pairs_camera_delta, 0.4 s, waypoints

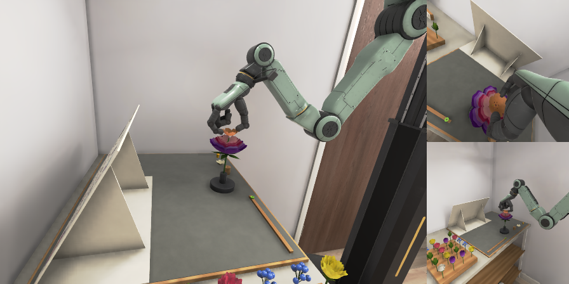R 54 -29 686, 9 94 33, -96 17 -22, 25, tips 22 26 129, 22 86 130, 8 53 84, -13 49 75. Base. Camera 391, 9 -95 -31

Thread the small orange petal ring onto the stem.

position x=+0 y=+5 z=+2 grip=-2 thumb thumb_x=+0 thumb_y=+2 thumb_z=-1 index index_x=+0 index_y=-2 index_z=+0 middle middle_x=+0 middle_y=+0 middle_z=+0 ring ring_x=+0 ring_y=+0 ring_z=+0 | base forward=+0 left=+0 turn_left=+0.0
